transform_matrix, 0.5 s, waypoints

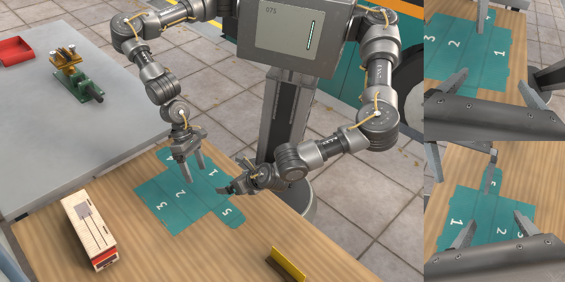R 568 -122 898, 24 44 -86, 96 1 27, 82. L 516 -13 853, -26 -66 -71, -91 40 -4, 110. Base. Camera 1218 244 1741, -66 -31 -69, -43 90 0
right matrix: -0.126 0.962 0.241 0.568 0.896 0.006 0.445 -0.122 0.427 0.272 -0.863 0.898; gripper: 0.082
left matrix: -0.313 -0.914 -0.257 0.516 -0.636 0.403 -0.658 -0.013 0.706 -0.043 -0.707 0.853; gripper: 0.110
base: 0.000 0.000 0.000

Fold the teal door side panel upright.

right matrix: 0.331 0.915 0.230 0.586 0.751 -0.403 0.523 -0.137 0.571 0.000 -0.821 0.846; gripper: 0.079
left matrix: -0.312 -0.915 -0.257 0.517 -0.636 0.402 -0.659 -0.013 0.706 -0.043 -0.707 0.848
